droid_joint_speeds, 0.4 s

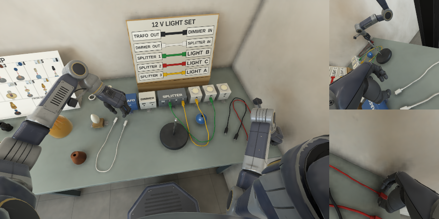R joints 87 9 -54 94 -27 -86 69, 311 -513 22, 1 0 -100, -21 -98 0, 24, tips 15 28 124, 24 67 125, 6 67 125, -10 40 66, -21 39 60. L joints 37 56 -67 70 88 -93 -84, 479 139 126, 0 0 -100, 35 94 0, 28, tips 15 -25 125, 24 -68 126, 6 -69 125, -10 -40 66, -21 -39 60. Torso joints 620. Base. Camera 103 -11 688, 54 -8 -84, -14 -99 0

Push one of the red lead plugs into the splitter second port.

[0.00, -0.01, 0.00, -0.05, -0.01, 0.05, 0.02, 0.85, 0.001, 0.012, 0.000, 0.000, -0.009, 0.000, 0.000, -0.016, 0.000, 0.000, 0.000, 0.000, -0.001, 0.002, -0.001, 0.00, 0.00, 0.00, 0.00, 0.00, 0.00, 0.00, 0.70, 0.000, 0.000, 0.000, 0.000, 0.000, 0.000, 0.000, 0.000, 0.000, 0.000, 0.000, 0.000, 0.000, 0.000, 0.000, 0.000, 0.000, 0.000, 0.000]
